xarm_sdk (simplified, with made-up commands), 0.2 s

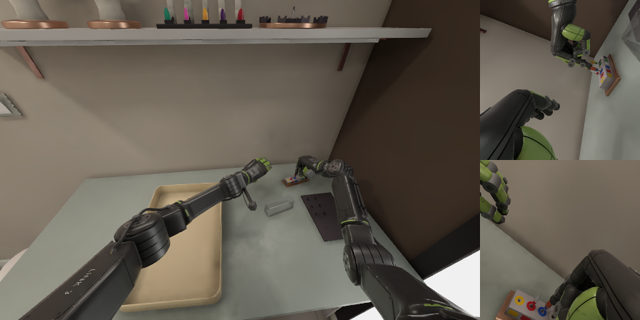R 661 -366 60, 33 15 -93, 93 15 35, 0, tips 21 44 81, 17 47 124, 6 44 75, -10 40 66, -23 38 60. L 659 -180 77, 66 -23 -71, -23 84 -49, 96, tips 15 12 123, 21 -106 124, 4 -106 125, -13 -107 122, -28 -104 102. Base. Head -8 38. Camera 105 -13 610, 78 -11 -62, -14 -99 0
right.set_servo_cartesian([661.4, -365.5, 60.1, 159.5, -5.4, 101.0])
right.set_gripper_position(0)
right.move_thumb(21.1, 44.2, 80.6)
right.move_index(17.4, 46.7, 124.1)
right.move_middle(6.1, 43.8, 74.7)
right.move_ring(-10.0, 40.3, 66.3)
right.move_little(-22.6, 38.4, 59.8)
left.set_servo_cartesian([659.3, -180.1, 77.1, -145.5, 30.3, -145.6])
left.set_gripper_position(850)
left.move_thumb(15.1, 12.0, 123.1)
left.move_index(21.1, -105.7, 124.2)
left.move_middle(4.0, -106.2, 125.3)
left.move_ring(-12.6, -106.9, 121.5)
left.move_little(-28.1, -104.4, 102.2)
base.move(0.0, 0.0, 0.0)
head.move(-8.3, 38.3)

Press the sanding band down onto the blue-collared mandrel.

right.set_servo_cartesian([658.7, -364.5, 42.0, 161.1, -5.4, 101.1])
right.move_thumb(21.6, 44.7, 80.9)
right.move_index(17.0, 47.6, 124.7)
right.move_middle(6.1, 43.5, 74.7)
right.move_ring(-10.0, 40.3, 66.2)
right.move_little(-22.6, 38.4, 59.7)
left.set_servo_cartesian([660.3, -180.8, 76.3, -145.6, 30.3, -145.6])
